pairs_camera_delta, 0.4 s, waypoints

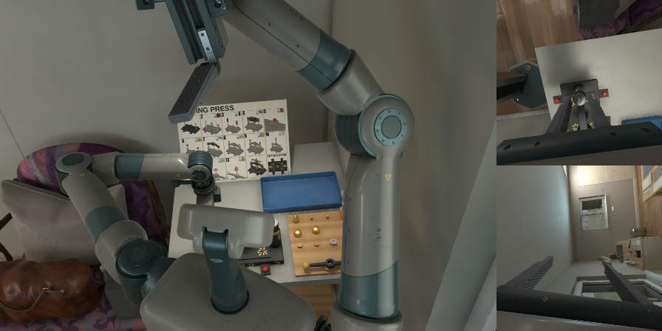R -90 -111 464, -16 60 -79, 29 79 54, 128. L -116 194 1499, 8 75 66, -5 -66 75, 38. Base. Camera 2119, -7 -75 -66

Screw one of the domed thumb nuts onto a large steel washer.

R: position x=+0 y=+0 z=+0 | L: position x=+20 y=-24 z=-15 rotation rx=-0.2 ry=-1.1 rz=-1.0 | base forward=+0 left=+0 turn_left=+0.0
